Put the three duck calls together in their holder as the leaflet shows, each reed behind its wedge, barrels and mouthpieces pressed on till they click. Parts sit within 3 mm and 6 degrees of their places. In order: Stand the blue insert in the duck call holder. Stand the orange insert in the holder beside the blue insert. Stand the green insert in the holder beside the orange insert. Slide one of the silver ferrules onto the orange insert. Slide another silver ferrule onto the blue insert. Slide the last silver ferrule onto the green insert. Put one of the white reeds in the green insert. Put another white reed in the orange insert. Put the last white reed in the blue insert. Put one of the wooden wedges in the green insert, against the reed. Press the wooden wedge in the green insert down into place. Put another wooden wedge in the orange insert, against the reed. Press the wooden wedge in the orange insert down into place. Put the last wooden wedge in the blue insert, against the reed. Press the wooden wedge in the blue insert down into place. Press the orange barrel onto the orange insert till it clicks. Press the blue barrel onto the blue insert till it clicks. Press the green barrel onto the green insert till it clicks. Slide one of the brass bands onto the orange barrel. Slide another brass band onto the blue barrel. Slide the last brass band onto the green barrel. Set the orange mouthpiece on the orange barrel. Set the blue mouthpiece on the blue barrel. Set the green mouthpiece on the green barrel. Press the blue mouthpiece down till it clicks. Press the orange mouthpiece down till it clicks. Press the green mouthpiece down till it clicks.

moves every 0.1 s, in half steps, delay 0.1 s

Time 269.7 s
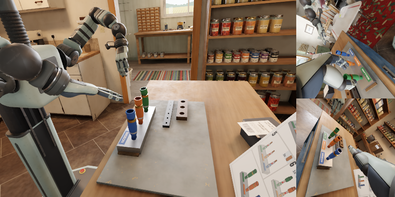C527 R457561346509599504580490559025t547587563i522620581m504629586r485620585e372514300 L469559436519598502504497600039t512487604i520435605m505435605r491466555e424497515

R552500562513528475500r500503496 L588498556496464514500
R553506560513526475500 L591500558494464513500
R551512559511526474500 L590502559494466513500
R549522558511526474500 L587504557495470511500
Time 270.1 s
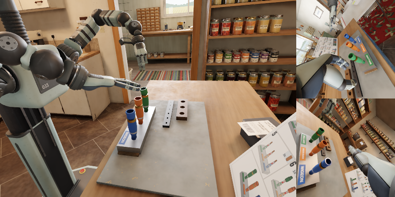C527 R470561360527596509587471541025t547587563i522620581m504629586r486619586e380512303 L489559448508600502479500598039t512487604i520435605m505435605r491466555e427500514

R547534557511526474500e575514527 L578506549498478508500
R543550552511526474500 L561510539500488504500
R538566546511526474500r500499500 L542514528499494502500
R528576535509522477500r500502497 L523512516500498500500
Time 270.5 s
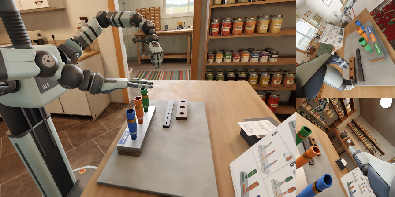C527 R481568371545589510586454521025t547587563i522620581m504629586r486619585e395514309 L505561459501600500463500593039t512487604i520435605m505435605r491466555e433502510

R519578523508516484500 L509504505
R508568510505510489500
R501550503
R498530499
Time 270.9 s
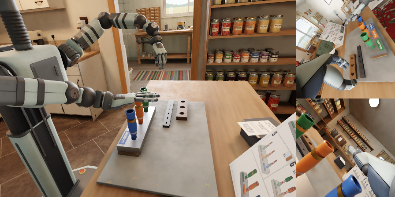C527 R486584377556582507582443508025t547587563i522620581m504629586r486619586e407525313 L509562461500600500463500593039t512487604i520435605m505435605r491466555e435504509

R498512499
L497500501
hold
hold
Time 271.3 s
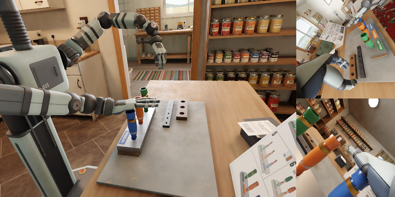C527 R486588377557582507582443507025t547587563i522620581m504629586r486619586e409528314 L509562461501600500463500593039t512487604i520435605m505435605r491466555e435504509

hold
R498500499
L495496497
hold
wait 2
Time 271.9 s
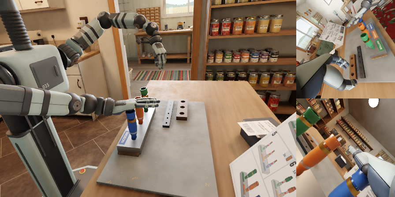C527 R486588377557582507582443507025t547587563i522620581m504629586r486619586e409528314 L508562461501600500463500593039t512487604i520435605m505435605r491466555e435504509

R495508497502500501500
R493516496502502504500
R493516496
R497510498
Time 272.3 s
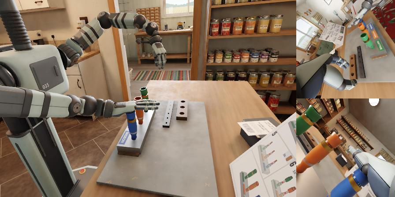C527 R485590376556583508583444506025t547587563i522620581m504629586r486619586e409528313 L508562461501600500463500593039t512487604i520435605m505435605r491466555e435504509

R498508499
R497508501
R497510501
R498516499 L498500499
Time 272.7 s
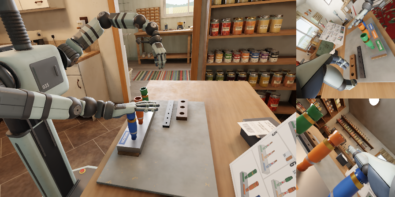C527 R485591376556583508582444506025t547587563i522620581m504629586r486619586e409529314 L508562461501600500463500593039t512487604i520435605m505435605r491466555e435504509

R498520499
R498522499500500500500
hold
R499520497
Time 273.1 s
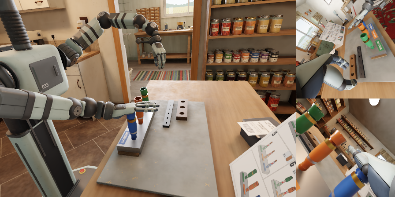C527 R485592376556583507582444506025t547587563i522620581m504629586r486619586e410530314 L508562461501600500463500593039t512487604i520435605m505435605r491466555e435504508

R499520497
hold
hold
R500520500500498493500
R503520499500498488500
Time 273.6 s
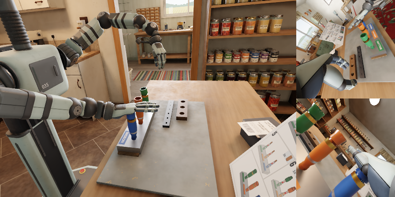C527 R485592376556583507583444506025t547587563i522620581m504629586r486619586e410530314 L508562461501600500463500593039t512487604i520435605m505435605r491466555e435504508

R501518498508500495500
R498516499511500505500 L499498497
R498518499507500511500e498508496
R499520497497500512500e502504501
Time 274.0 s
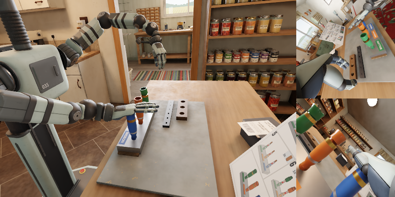C527 R485593376557582509582443505025t547587563i522620581m504629586r486619586e410531314 L508562461501600500463500593039t512487604i520435605m505435605r491466555e435504508

R499520497491500504500
R499518497489500495500
R498516499497500493500
R500514500506498494500
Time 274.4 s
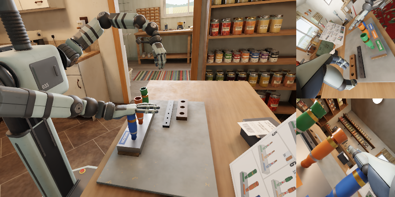C527 R485593376554584505584446507025t547587563i522620581m504629586r486619586e410530314 L508562461501600500463500593039t512487604i520435605m505435605r491466555e436504508

R498514499509498496500
hold
hold
R500516500
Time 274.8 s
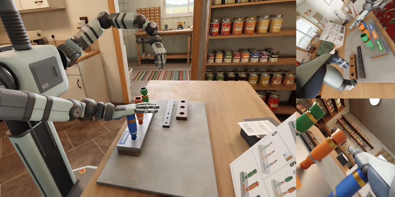C527 R485593376556583507583444506025t547587563i522620581m504629586r486619586e410530314 L508562461501600500463500593039t512487604i520435605m505435605r491466555e435504508

hold
R501510498
R499504497
R499498497501500498500
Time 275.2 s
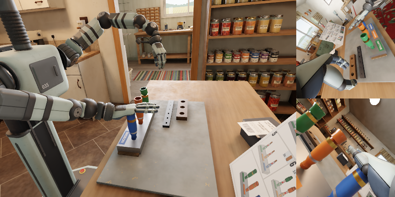C527 R485593376555583507583444506025t547587563i522620581m504629586r486619586e410530314 L508562461501600500463500593039t512487604i520435605m505435605r491466555e435504508

R500488500
R499474502
R499460509
R504452533e513480517
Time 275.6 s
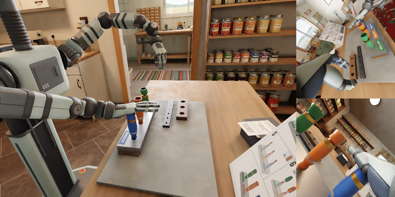C527 R485592376555583507583444506025t547587563i522620581m504629586r486619586e409529314 L509562460500600500463500593039t512487604i520435605m505435605r491466555e435504508

R509454559e536484541
R516468578500502500500e554494561
R516486585e561506572
R515504579e556520569
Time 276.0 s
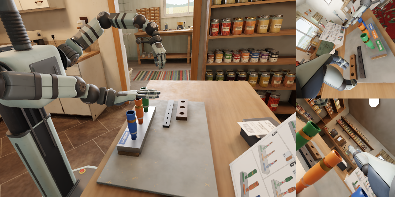C527 R487582387556582508582443506025t547587563i522620581m504629586r486619586e415525321 L508562460501600500463500593039t512487604i520435605m505435605r491466555e435504508

R509516562e544520559
R504526535e527520537
R501526514e514512520
R497520501
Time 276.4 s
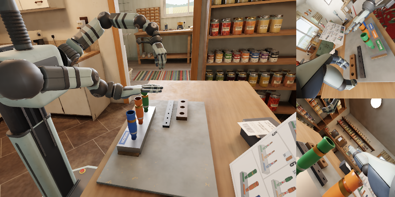C527 R491585400556583508582444506025t547587563i522620581m504629586r486619586e424529332 L509562461501600500463500593039t512487604i520435605m505435605r491466555e435504509

R498506499
hold
hold
R496510500
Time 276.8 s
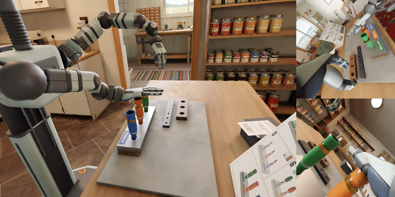C527 R491588401556583507582444506025t547587563i522620581m504629586r486619586e425530333 L508562461501600500463500593039t512487604i520435605m505435605r491466555e435504509

R498518499
R498518499
R498510499
R496508500
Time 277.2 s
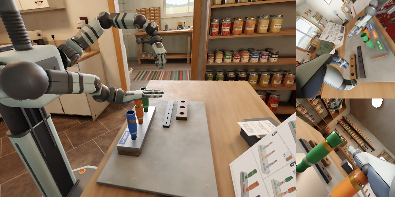C527 R491591401556583507582444506025t547587563i522620581m504629586r486619586e425530334 L508562461501600500463500593039t512487604i520435605m505435605r491466555e435504509

R496508500
R496512500500498500500
R498516499
R498520499
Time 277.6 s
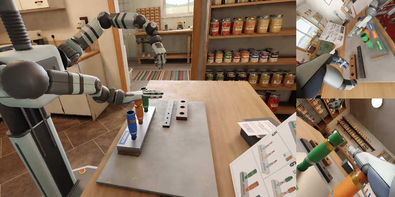C527 R491591401556582508582443506025t547587563i522620581m504629586r486619586e426530335 L508562461501600500463500593039t512487604i520435605m505435605r491466555e435504509

R498524499
hold
R497522498
hold
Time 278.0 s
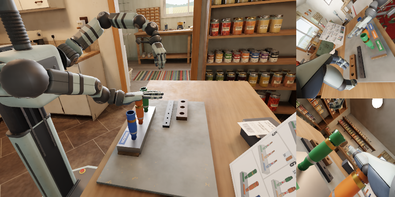C527 R491592401556582507582444506025t547587563i522620581m504629586r486619586e426529335 L508562461501600500463500593039t512487604i520435605m505435605r491466555e435504508

hold
R497522501500500493500
R499522502500500488500
R496522502508500495500
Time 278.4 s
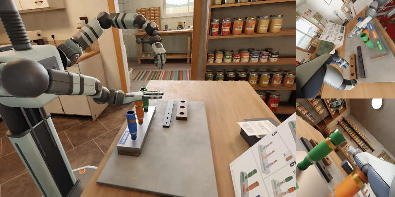C527 R491593401558582506581442507025t547587563i522620581m504629586r486619586e426529336 L508562461501600500463500593039t512487604i520435605m505435605r491466555e436504508

R496516502514498504500
R495520501507498511500
R496522500497500512500
R497520498491500504500e509518505
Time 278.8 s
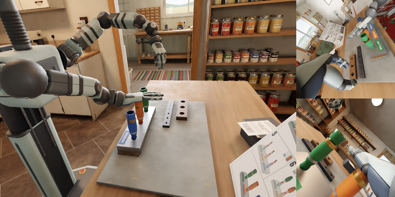C527 R491593401554584509584446505025t547587563i522620581m504629586r486619586e426530335 L508562461501600500463500593039t512487604i520435605m505435605r491466555e436504508

R497518498487498494500
R497516501496498491500
R496516502506500494500
R496516500509500496500
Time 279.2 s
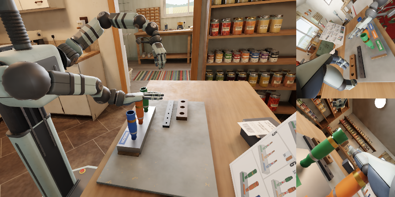C527 R491593401555583505583444508025t547587563i522620581m504629586r486619586e426531335 L508562461501600500463500593039t512487604i520435605m505435605r491466555e436504508

hold
hold
hold
R497512501
R497506501
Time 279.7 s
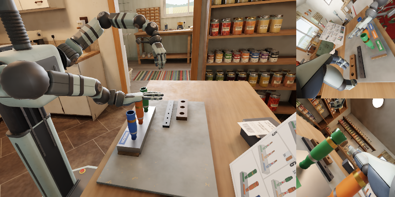C527 R491593401556583507582444506025t547587563i522620581m504629586r486619586e426530335 L508562461501600500463500593039t512487604i520435605m505435605r491466555e436504508

R497500501
R497490501
R498476503
R498460511
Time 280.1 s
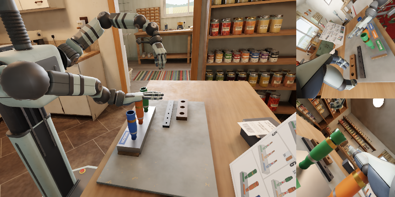C527 R491593401555583507583444507025t547587563i522620581m504629586r486619586e426530335 L509562461501600500463500593039t512487604i520435605m505435605r491466555e435504508

R502452532
R506452555
R513466578e532530564
R515486587e534528579
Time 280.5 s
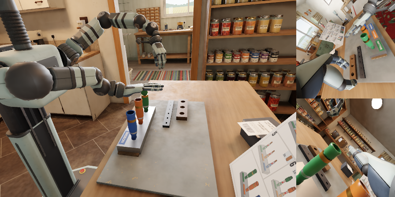C527 R492584407556582508582443506025t547587563i522620581m504629586r486619586e428531338 L508562460501600500463500593039t512487604i520435605m505435605r491466555e435503509

R514506577e527522575
R509516562
R504524535
R499528513500500500500
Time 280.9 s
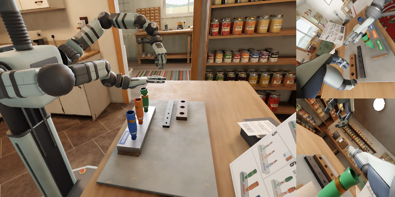C527 R496584423556582508582443506025t547587563i522620581m504629586r486619586e433536353 L509562461501600500463500593039t512487604i520435605m505435605r491466555e435504508

R497520501
hold
hold
hold
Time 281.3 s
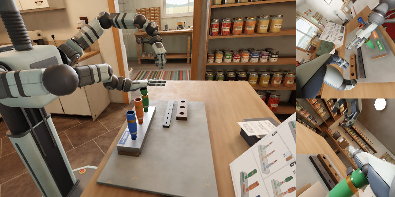C527 R496588425556582508582444506025t547587563i522620581m504629586r486619586e434538355 L508562460501600500463500593039t512487604i520435605m505435605r491466555e435504508

R497504498
R497510493
R497512493
R498510496501502498500
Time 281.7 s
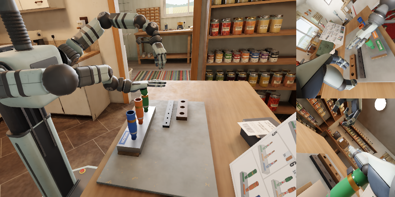C527 R496590425556582508582444506025t547587563i522620581m504629586r486619586e433538355 L508562461501600500463500593039t512487604i520435605m505435605r491466555e435504508

R497510501
R499512502500500500500
R499514502
R499518502
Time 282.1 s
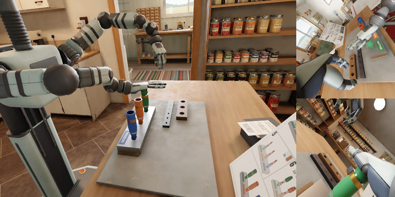C527 R496591425557582507582443506025t547587563i522620581m504629586r486619586e434538356 L508562461501600500463500593039t512487604i520435605m505435605r491466555e435504508

R500524500
R498526499
R496526500
hold
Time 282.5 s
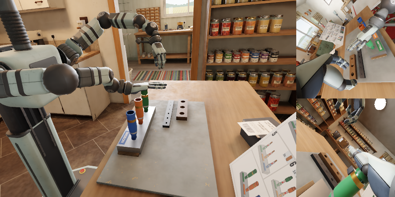C527 R497592425556582507582443506025t547587563i522620581m504629586r486619586e434538357 L508562461501600500463500593039t512487604i520435605m505435605r491466555e435504508

hold
R498524499
hold
R498524499501498491500
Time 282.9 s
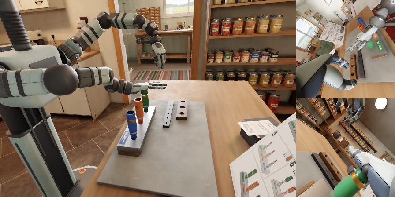C527 R497592425556583507583444506025t547587563i522620581m504629586r486619586e434538357 L508562461501600500463500593039t512487604i520435605m505435605r491466555e436504508

R498526499500498488500
R497526501506500494500
R496526502512500503500
R495522501506500509500
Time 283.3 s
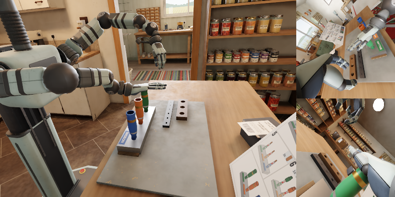C527 R497593425558581508581442505025t547587563i522620581m504629586r486619586e434538357 L508562461501600500463500593039t512487604i520435605m505435605r491466555e436504508

R492524498498498511500
R494524499491498504500
R498522499487500494500
R497520501496500491500
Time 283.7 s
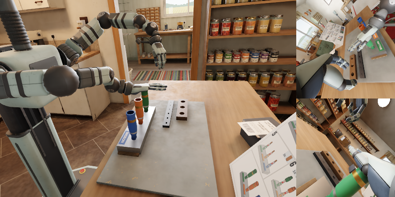C527 R496593425553584506584446507025t547587563i522620581m504629586r486619586e434539356 L508562461501600500463500593039t512487604i520435605m505435605r491466555e435504508

R497518501507500492500
R497518498
R497520498504498498500
hold
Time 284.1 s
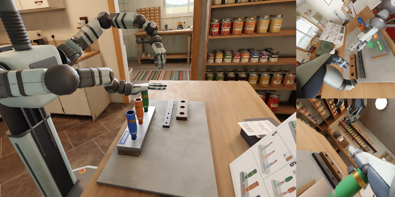C527 R497593425556583507583444506025t547587563i522620581m504629586r486619586e434539357 L508562461501600500463500593039t512487604i520435605m505435605r491466555e435504508

hold
hold
R497514501
R498506499
R497498498
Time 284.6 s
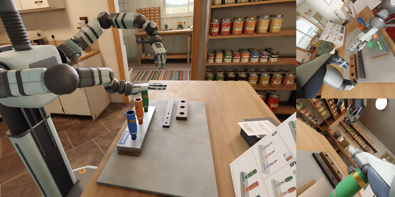C527 R497593425556583507583444506025t547587563i522620581m504629586r486619586e434538357 L508562461501600500463500593039t512487604i520435605m505435605r491466555e435504508

R496488500
R496468500
R494446499e500494488
R492422493
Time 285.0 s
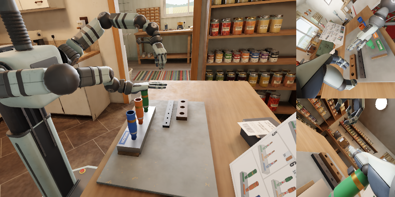C527 R497591425556583507582444506025t547587563i522620581m504629586r486619586e434537356 L509562461500600500463500593039t512487604i520435605m505435605r491466555e435504508

R492404486
R493392477
R490398463e492468474
R486416438e483474447
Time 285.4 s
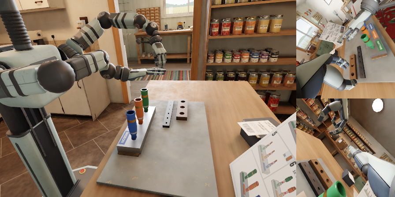C527 R496572423556582508582443506025t547587563i522620581m504629586r486619586e433533352 L508562461501600500463500593039t512487604i520435605m505435605r491466555e435504509

R484442415500502500500e475482429
R483472408
R485494416
R489508437
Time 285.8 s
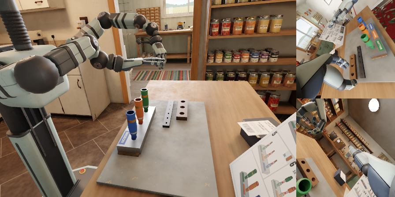C527 R494559408557582507582443506025t547587563i522620581m504629586r486619586e428529339 L508562461501600500463500593039t512487604i520435605m505435605r491466555e435504508

R491512457
R494510480
hold
hold
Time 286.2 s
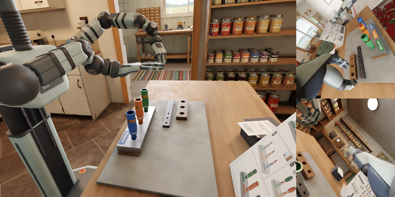C527 R492561398557582507582443506025t547587563i522620581m504629586r486619586e423530329 L508562461501600500463500593039t512487604i520435605m505435605r491466555e435504509

hold
R497500498
hold
hold
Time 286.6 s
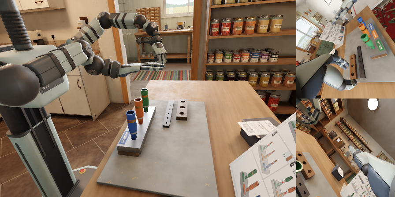C527 R492561398557582507582443506025t547587563i522620581m504629586r486619586e423530329 L508562461501600500463500593039t512487604i520435605m505435605r491466555e435504509

hold
hold
hold
hold
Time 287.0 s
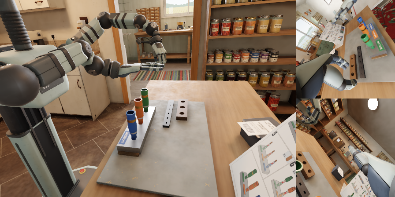C527 R492561398556582507582443506025t547587563i522620581m504629586r486619586e423530329 L508562461501600500463500593039t512487604i520435605m505435605r491466555e435504509

hold
hold
hold
hold
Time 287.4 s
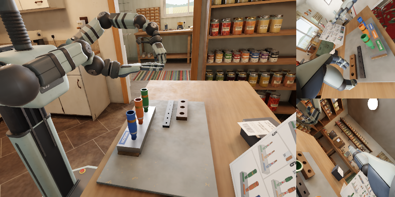C527 R492561398556582507582443506025t547587563i522620581m504629586r486619586e423530329 L508562461501600500463500593039t512487604i520435605m505435605r491466555e435504509

done
